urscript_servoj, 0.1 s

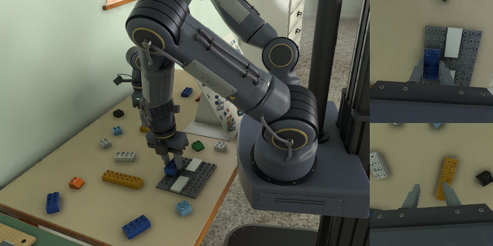R joints -2 47 10 94 -37 49 35, 502 -138 80, 0 0 -100, 0 -100 0, 48. L joints -3 46 15 118 -42 29 -53, 369 59 40, -5 -19 -98, -96 28 0, 30. Torso joints 475. Base. Camera 141 846 639, 20 -85 -49, -98 -18 -7
servoj([-0.0329, 0.8141, 0.1694, 1.6357, -0.6427, 0.8635, 0.6192]) # right
rq_move(145) # right
servoj([-0.0455, 0.8027, 0.2592, 2.0618, -0.7323, 0.4988, -0.9243]) # left
rq_move(185) # left
set_torso([0.475])
set_base([0.000, 0.000, 0.0000])

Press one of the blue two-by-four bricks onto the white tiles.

servoj([-0.0425, 0.8179, 0.2522, 2.0507, -0.7385, 0.4934, -0.9271]) # left
rq_move(255) # left
set_base([0.000, 0.000, -0.0003])
